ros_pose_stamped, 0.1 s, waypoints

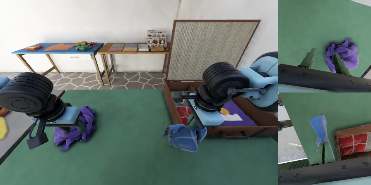R 357 -202 1042, 0 0 -100, 100 1 0, 3. L 346 251 1030, 8 0 -100, -1 100 0, 50. Base. Head 0 41. Camera 169 0 1377, 75 0 -66, 0 -100 0
right_pose: {position: {x: 0.3571, y: -0.2019, z: 1.0423}, orientation: {x: -0.704, y: -0.711, z: -0.001, w: 0.001}}
right_gripper: {position: 0.0033}
left_pose: {position: {x: 0.3464, y: 0.2514, z: 1.0296}, orientation: {x: -0.004, y: 0.999, z: 0.001, w: 0.042}}
left_gripper: {position: 0.0505}
base: {forward: 0.0000, left: 0.0000, turn_left: 0.000}
head: {pan: -0.001, tilt: 0.723}

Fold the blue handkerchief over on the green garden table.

right_pose: {position: {x: 0.3446, y: -0.1783, z: 1.0435}, orientation: {x: -0.699, y: -0.715, z: 0.002, w: 0.005}}
right_gripper: {position: 0.0007}
left_pose: {position: {x: 0.3472, y: 0.2516, z: 1.0302}, orientation: {x: -0.004, y: 0.999, z: 0.001, w: 0.043}}
base: {forward: -0.0005, left: 0.0003, turn_left: 0.000}
head: {pan: -0.001, tilt: 0.739}
